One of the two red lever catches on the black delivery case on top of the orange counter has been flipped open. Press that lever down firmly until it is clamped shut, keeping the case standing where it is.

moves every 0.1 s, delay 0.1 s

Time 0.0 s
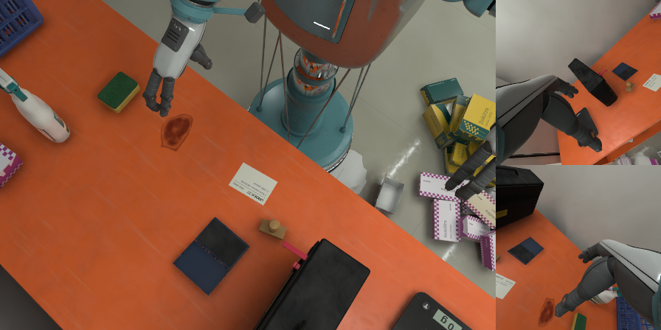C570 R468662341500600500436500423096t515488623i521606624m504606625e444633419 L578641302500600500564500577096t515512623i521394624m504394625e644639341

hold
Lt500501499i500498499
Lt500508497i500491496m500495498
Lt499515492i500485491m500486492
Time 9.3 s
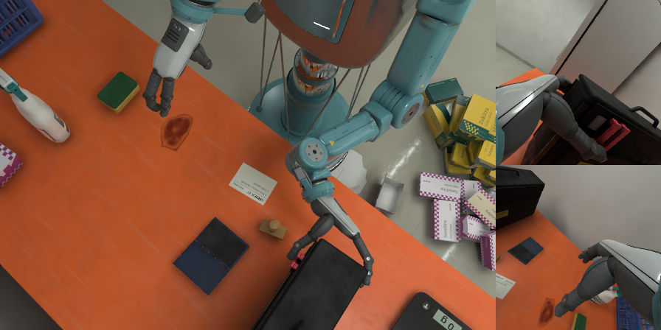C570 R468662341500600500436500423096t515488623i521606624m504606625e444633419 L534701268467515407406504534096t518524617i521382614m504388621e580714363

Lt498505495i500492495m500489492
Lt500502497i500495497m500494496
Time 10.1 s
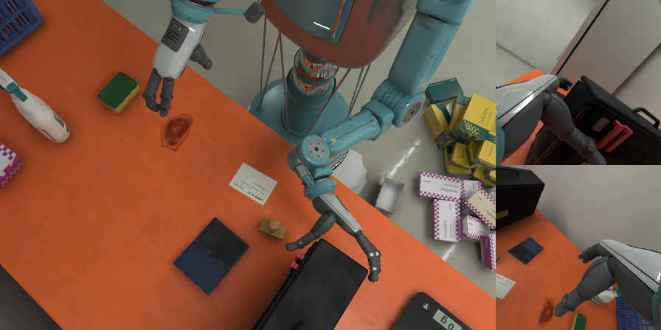C570 R468662341500600500436500423096t515488623i521606624m504606625e444633419 L535701270467516407406504534096t515533609i521373609m504373611e582715364

L520499529e523508520
L522497531e524507521
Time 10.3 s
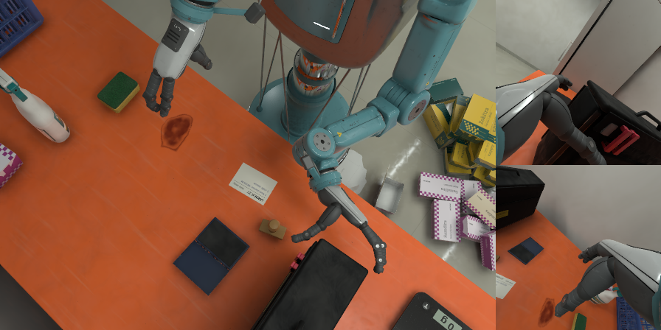C570 R468662341500600500436500423096t515488623i521606624m504606625e444633419 L538701274467516407406504534096t515533609i521373609m504373611e586717367

L520496528
L516496522
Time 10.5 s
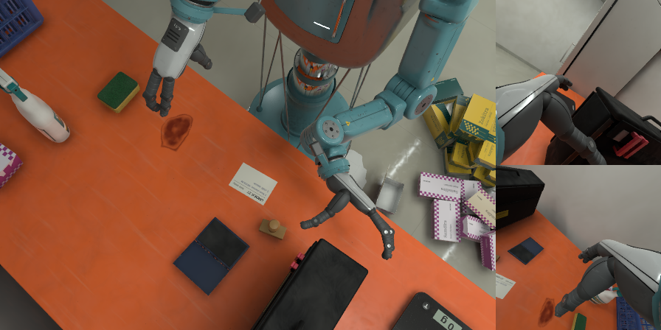C570 R468662341500600500436500423096t515488623i521606624m504606625e444633419 L543700281467516407406504534096t515533609i521373609m504373611e592718371

L511497515
L506498509
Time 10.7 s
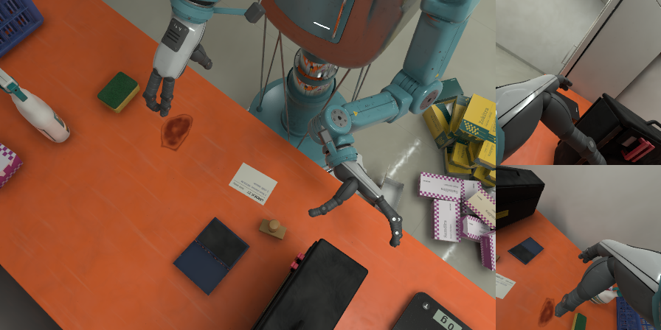C570 R468662341500600500436500423096t515488623i521606624m504606625e444633419 L547699286467516407406504534096t515533609i521373609m504373611e595719375

L503499504
hold
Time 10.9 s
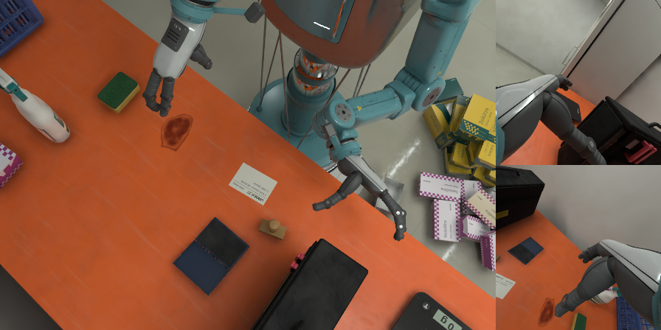C570 R468662341500600500436500423096t515488623i521606624m504606625e444633419 L548699288467516407406504534096t515533609i521373609m504373611e597719377

L500500500
hold
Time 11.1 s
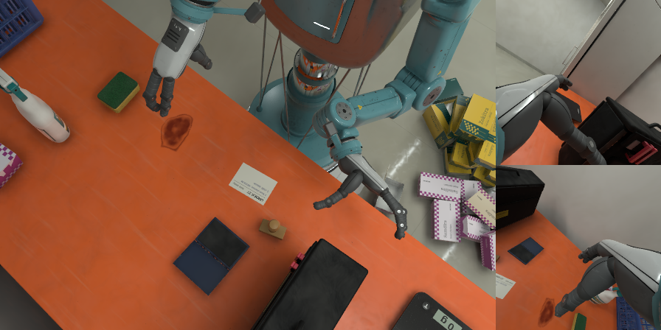C570 R468662341500600500436500423096t515488623i521606624m504606625e444633419 L548699289467516407406504534096t515533609i521373609m504373611e597719377

hold
hold
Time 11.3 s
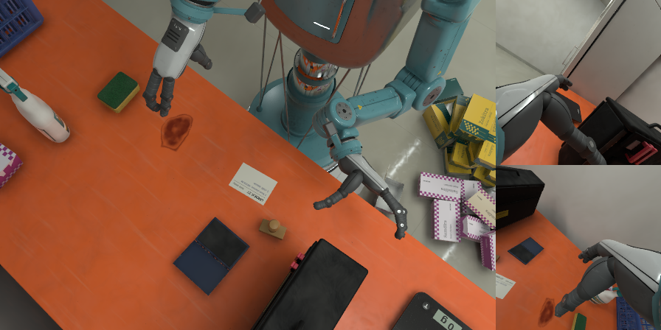C570 R468662341500600500436500423096t515488623i521606624m504606625e444633419 L548699289467515407406504534096t515533609i521373609m504373611e597719377

hold
hold
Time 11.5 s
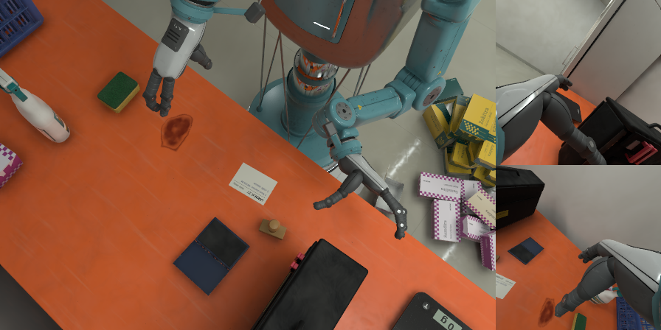C570 R468662341500600500436500423096t515488623i521606624m504606625e444633419 L548699289467515407406504534096t515533609i521373609m504373611e597719377

hold
hold
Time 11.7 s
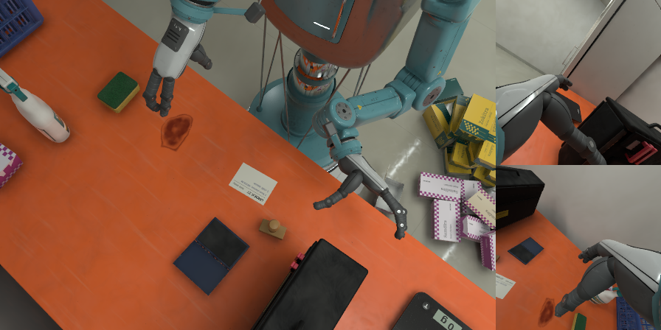C570 R468662341500600500436500423096t515488623i521606624m504606625e444633419 L548699289467515407406504534096t515533609i521373609m504373611e597719377

done
